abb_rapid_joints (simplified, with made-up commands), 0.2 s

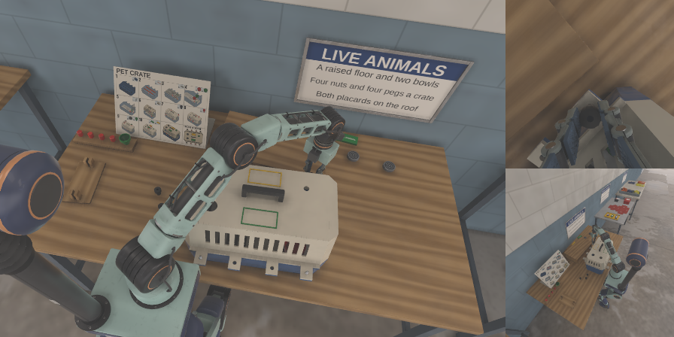R joints 31 53 -19 60 16 69 -18, 519 -416 189, 0 0 -100, -51 -86 0, 26. Torso joints 314. Base. Camera -223 -269 1192, 58 6 -81, 17 -98 5
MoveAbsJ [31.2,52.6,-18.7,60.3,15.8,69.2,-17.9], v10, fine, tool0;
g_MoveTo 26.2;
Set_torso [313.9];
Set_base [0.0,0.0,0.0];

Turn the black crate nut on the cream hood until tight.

MoveAbsJ [28.6,53.2,-23.9,60.6,20.6,70.0,5.2], v150, fine, tool0;
g_MoveTo 17.8;
Set_base [0.0,0.1,0.0];
